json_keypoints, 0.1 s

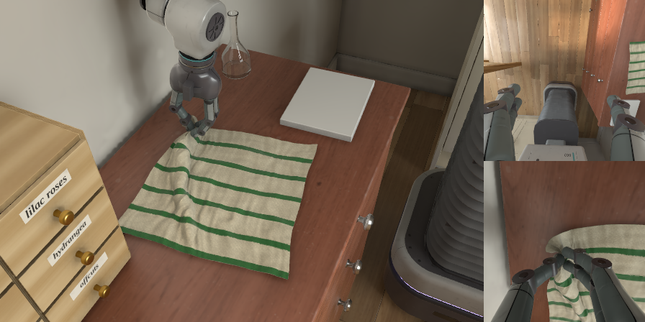R 501 -650 44, 2 -15 -99, -18 97 -15, 0, tips 0 -8 147, 12 4 147, -12 4 148. L 565 -36 358, 0 0 -100, 0 -100 0, 126, tips 0 75 145, 12 -74 147, -12 -74 147. Camera 1054 -234 634, -61 -35 -71, -45 89 -4
{"right": {"points": [498.5, -631.7, 163.0, 502.5, -659.3, 45.9, 498.9, -639.8, 42.9], "thumb": [0.0, -8.1, 146.6], "index": [11.5, 4.4, 147.3], "middle": [-11.5, 4.4, 147.5]}, "left": {"points": [565.0, -36.1, 478.4, 564.8, -108.8, 358.2, 564.6, 37.3, 358.6], "thumb": [0.0, 75.1, 145.4], "index": [11.5, -74.0, 146.6], "middle": [-11.5, -74.0, 146.6]}}

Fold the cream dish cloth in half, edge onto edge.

{"right": {"points": [489.4, -581.9, 177.9, 496.4, -625.9, 66.0, 492.8, -606.7, 60.1], "thumb": [0.0, 4.3, 141.1], "index": [11.5, -4.2, 143.7], "middle": [-11.5, -5.1, 143.5]}, "left": {"points": [564.7, -35.1, 478.2, 564.6, -108.0, 358.1, 564.4, 38.1, 358.3]}}
